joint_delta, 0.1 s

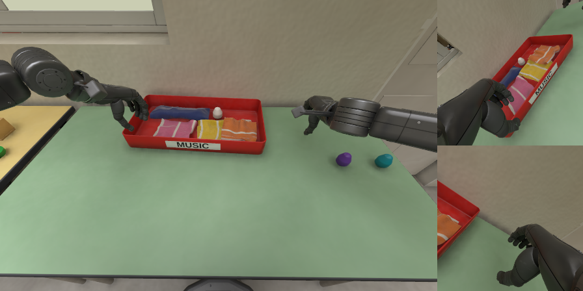R joints 112 59 -112 111 35 -58 83, 599 -290 134, 34 -5 -94, 93 -15 34, 65, tips 15 7 124, 21 87 125, 4 87 126, -13 87 122, -28 88 110. L joints 121 60 -109 103 95 -49 16, 546 239 176, 2 -8 -100, -88 47 -5, 35, tips 15 -22 124, 21 -72 125, 4 -72 125, -13 -73 122, -27 -75 109. Torso joints 207. Base. Head 0 40. Camera 141 0 513, 68 0 -74, 0 -100 0

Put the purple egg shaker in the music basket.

R509589480541482518482502t500500500i500500500m500501500r500500500l500502499 L497499498499498503500501t500500500i500500500m500500500r500500500l500500500 T502
